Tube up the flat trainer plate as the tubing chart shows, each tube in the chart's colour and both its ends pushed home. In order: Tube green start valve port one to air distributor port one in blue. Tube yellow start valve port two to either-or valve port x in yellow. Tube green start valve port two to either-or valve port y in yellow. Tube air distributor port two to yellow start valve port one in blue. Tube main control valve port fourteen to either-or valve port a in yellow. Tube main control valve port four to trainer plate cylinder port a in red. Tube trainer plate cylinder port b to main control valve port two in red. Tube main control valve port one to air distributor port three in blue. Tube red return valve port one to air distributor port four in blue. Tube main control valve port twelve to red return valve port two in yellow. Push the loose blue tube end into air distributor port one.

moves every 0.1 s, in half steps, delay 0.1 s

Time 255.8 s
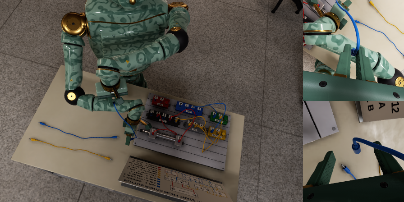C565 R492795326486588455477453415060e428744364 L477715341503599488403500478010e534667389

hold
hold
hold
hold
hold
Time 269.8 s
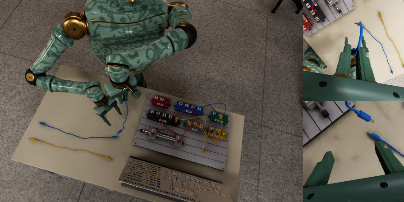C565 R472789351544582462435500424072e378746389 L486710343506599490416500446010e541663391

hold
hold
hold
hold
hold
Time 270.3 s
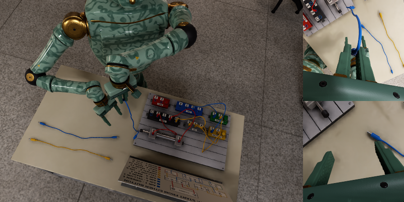C565 R472789351544582462435500424072e378746389 L486710343506599490416500446010e541663391

hold
hold
hold
hold
hold
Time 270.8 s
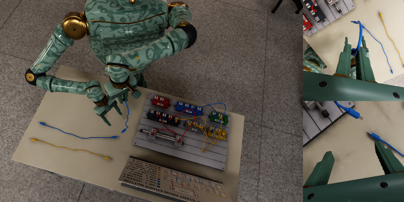C565 R472789351544582462435500424072e378746389 L486710343506599490416500446010e541663391

hold
hold
hold
hold
hold
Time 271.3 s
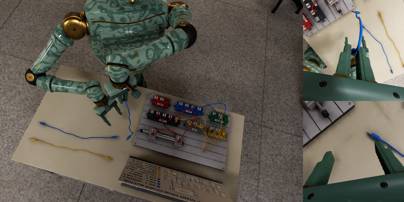C565 R472789351544582462435500424072e378746389 L486710343506599490416500446010e541663391

hold
hold
hold
hold
hold
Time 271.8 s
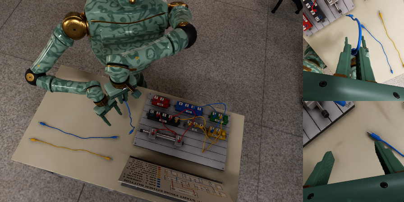C565 R472789351544582462435500424072e378746389 L486710343506599490416500446010e541663391

hold
hold
hold
hold
hold
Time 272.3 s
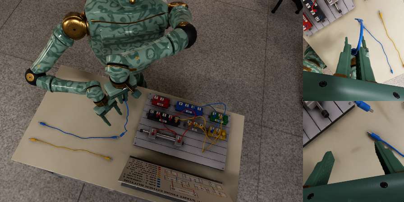C565 R472789351544582462435500424072e378746389 L486710343506599490416500446010e541663391

hold
hold
hold
hold
hold
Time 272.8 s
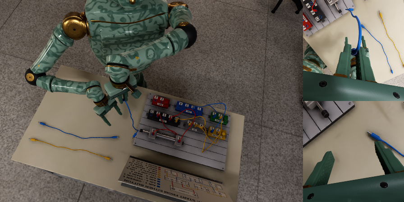C565 R472789351544582462435500424072e378746389 L486710343506599490416500446010e541663391

hold
hold
hold
hold
hold
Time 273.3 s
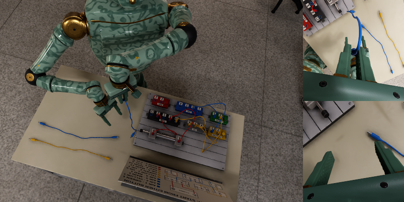C565 R472789351544582462435500424072e378746389 L486710343506599490416500446010e541663391

hold
hold
hold
hold
hold
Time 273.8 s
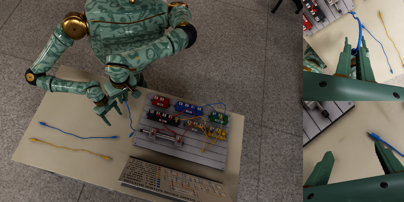C565 R472789351544582462435500424072e378746389 L486710343506599490416500446010e541663391

hold
hold
hold
hold
hold
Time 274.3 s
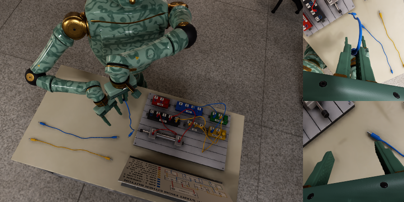C565 R472789351544582462435500424072e378746389 L486710343506599490416500446010e541663391

hold
hold
hold
hold
hold
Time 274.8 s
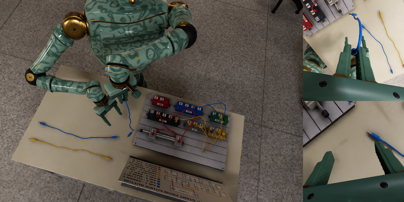C565 R472789351544582462435500424072e378746389 L486710343506599490416500446010e541663391

hold
hold
hold
hold
hold
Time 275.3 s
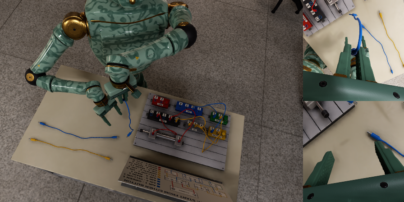C565 R472789351544582462435500424072e378746389 L486710343506599490416500446010e541663391

R515504489494502508516
R531508475488502514500
R545510466484502520500
R553510458479502527500
R554508452477504530500
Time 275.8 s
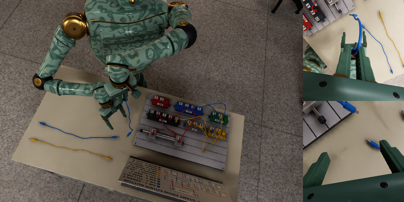C565 R480792345533582454435484426088e394754383 L486710343506599490416500446010e541663391

R553506451476504532500
R549502453476504532500
R541500458477504530467
R531498465480502523500
R521498476486502517500
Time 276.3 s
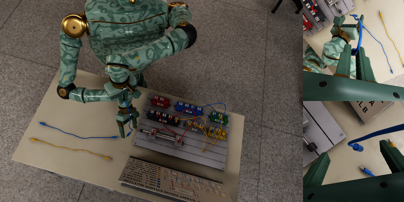C565 R492793333510577437441453434077e415758378 L487710343506599490416500446010e541663391

R510498490493500510500
R503498499498500503500
R500498500
hold
hold
